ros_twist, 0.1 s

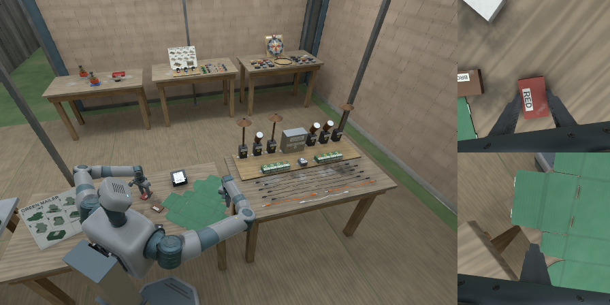R 684 -202 72, 0 0 -100, 0 100 0, 0. L 523 444 17, 0 0 -100, 0 100 0, 54. Base. Camera -248 -691 1474, 68 35 -65, 45 -89 -1

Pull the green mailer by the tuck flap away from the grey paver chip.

right_twist: {linear: {x: 0.000, y: 0.000, z: 0.000}, angular: {x: 0.00, y: 0.00, z: 0.00}}
right_gripper: {position: 0.000}
left_twist: {linear: {x: 0.000, y: 0.000, z: 0.000}, angular: {x: 0.00, y: 0.00, z: 0.00}}
left_gripper: {position: 0.044}
cmd_vel: {linear: {x: 0.000, y: 0.000}, angular: {z: 0.00}}
